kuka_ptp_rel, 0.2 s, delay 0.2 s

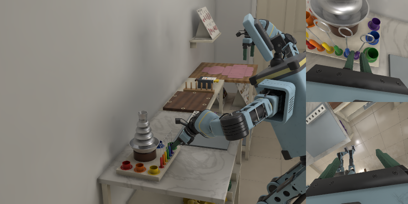R joints 160 58 -91 107 -56 115 -123, 387 -302 1196, 0 1 -100, 0 -100 -1, 110. L joints 119 89 -112 128 32 -55 77, 480 456 867, 66 19 -73, 28 -96 0, 18. Torso joints 392. Base. Camera -383 1779 1676, 56 -76 -34, -81 -58 -4

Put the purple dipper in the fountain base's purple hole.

R: PTP_REL {A1 -0.06, A2 -0.08, A3 -0.03, A4 -0.11, A5 -0.06, A6 -0.02, A7 -0.06}
L: PTP_REL {A1 0.05, A2 2.08, A3 1.00, A4 2.95, A5 0.57, A6 -1.52, A7 -0.60}
